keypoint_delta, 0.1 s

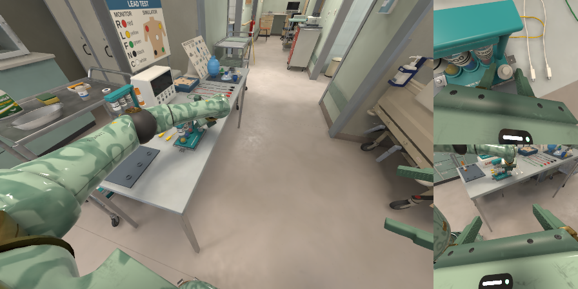R 318 238 114, -61 44 66, 66 -17 73, 110. L -83 435 593, -45 75 48, 74 0 68, 41. Base. Camera 494, 0 70 71, 100 0 0

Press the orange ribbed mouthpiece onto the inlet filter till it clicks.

R500500500 L504450496500501499500500499 B500500500
